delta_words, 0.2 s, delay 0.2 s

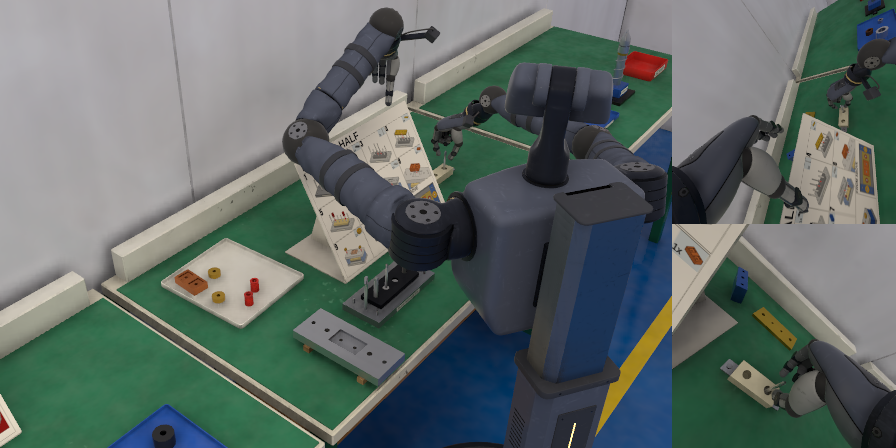R 303 1047 1871, -5 100 4, -83 -6 55, 11, tips 14 29 124, 15 66 125, 7 44 74, -10 40 66, -21 39 59. L 121 763 1670, 0 100 0, -1 0 -100, 96, tips 15 12 123, 21 -106 124, 4 -106 125, -13 -107 122, -28 -104 102. Base. Camera 1115, 0 57 82, 100 0 0

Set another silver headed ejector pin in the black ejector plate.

R right 1 near 1 tipaway 0 close 6t501504500i500495500m499500500r500500500l500500499 L right 0 B500500500
